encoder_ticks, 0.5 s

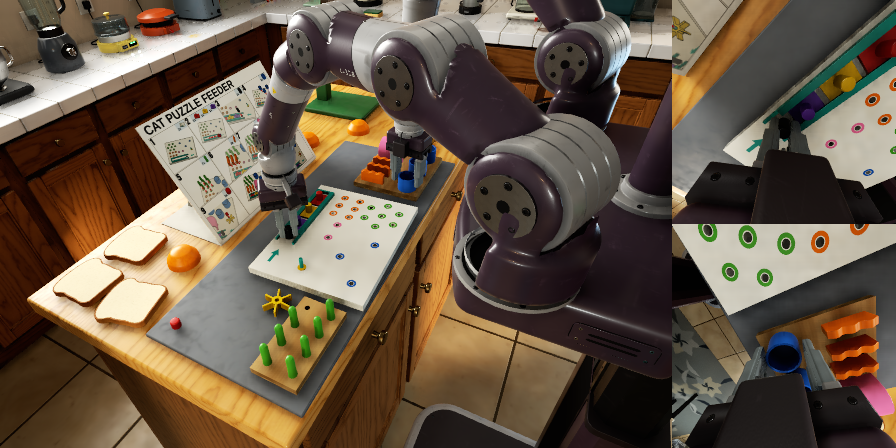R joints 17 37 36 102 2 5 -100, 361 -281 54, -1 1 -100, 99 -15 -1, 52. L joints -22 64 15 65 -1 35 -28, 522 5 50, 1 0 -100, -77 -64 -1, 16. Torso joints 924. Base. Camera 56 564 640, 41 -66 -63, -87 -48 -6
2243,2472,2459,3210,2070,2104,908,52,1798,2773,2222,2789,2040,2449,1733,16,924,0,0,2048

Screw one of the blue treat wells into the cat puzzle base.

2239,2471,2454,3216,2027,2104,955,34,1799,2765,2222,2793,2041,2454,1731,28,924,0,0,2048
